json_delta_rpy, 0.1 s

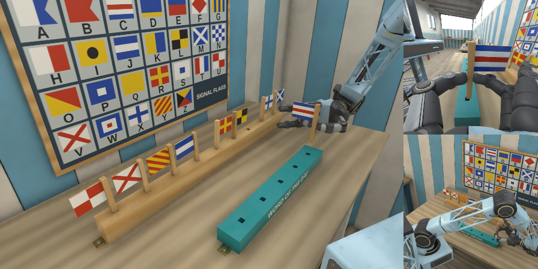R 538 -97 130, -38 92 1, 92 38 -1, 8, tips 0 -18 157, 30 111 168, 0 13 160, -30 111 168. Base. Camera 8 474 476, 83 -31 -46, -37 -93 -4

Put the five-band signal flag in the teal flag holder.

{"arm": {"position": {"x": -2.8, "y": 4.1, "z": -3.2}, "grip": 0.00}}
